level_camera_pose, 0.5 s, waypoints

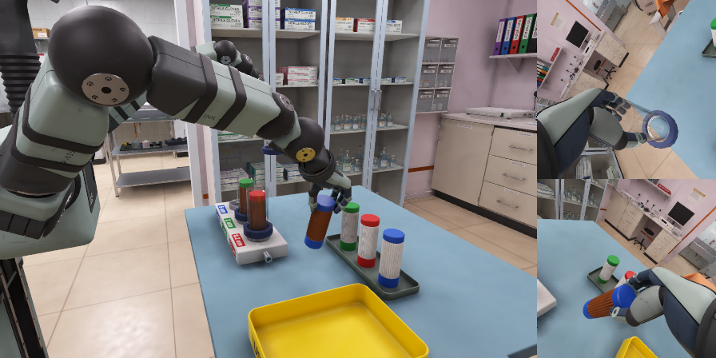R 110 255 604, -12 95 29, 88 -4 48, 32, tips 13 18 104, 18 62 105, 3 62 105, -10 58 102. L 13 144 1050, -1 100 1, -98 0 -18, 47, tips 13 -10 104, 17 -70 105, 3 -70 105, -10 -64 102. Base. Camera 438, 0 31 95, 100 1 0
R528564401488595529588496548032t500500500i500500500m500500500r500500500 L503536512499600501402500482047t500500500i500500500m500500500r500500500 B500500500

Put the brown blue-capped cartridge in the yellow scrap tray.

R538566360487591539594500533017t502525492i499485496m500489497 L503536512500600501402500482033t501472493i500518497m500511498
